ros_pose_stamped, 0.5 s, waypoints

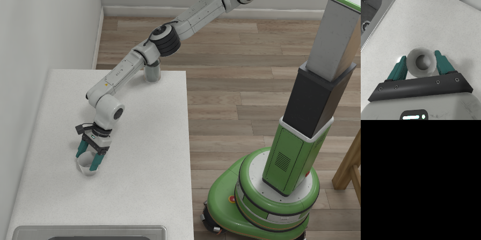R 352 789 977, 1 58 -82, 100 -2 0, 70. Camera -488 1262 2265, 43 -50 -75, -72 -69 4
pose: {position: {x: 0.3516, y: 0.7888, z: 0.9771}, orientation: {x: -0.682, y: -0.666, z: -0.216, w: 0.212}}
gripper: {position: 0.0697}

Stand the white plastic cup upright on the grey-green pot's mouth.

pose: {position: {x: 0.3573, y: 0.7731, z: 1.0650}, orientation: {x: -0.682, y: -0.665, z: -0.216, w: 0.212}}
gripper: {position: 0.0670}
